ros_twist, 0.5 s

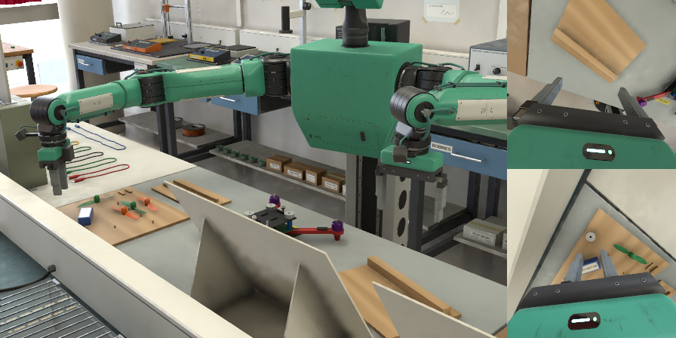R 721 -520 94, 0 0 -100, -86 -52 0, 34. L 564 382 171, 0 0 -100, -3 -100 0, 110. Base. Camera 1688 825 680, -76 -56 -33, -58 81 -4

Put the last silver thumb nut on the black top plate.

right_twist: {linear: {x: 0.015, y: -0.035, z: -0.076}, angular: {x: 0.01, y: 0.01, z: 0.23}}
right_gripper: {position: 0.034}
left_twist: {linear: {x: 0.000, y: 0.000, z: 0.000}, angular: {x: 0.00, y: 0.00, z: 0.00}}
left_gripper: {position: 0.110}
cmd_vel: {linear: {x: 0.000, y: 0.000}, angular: {z: 0.000}}
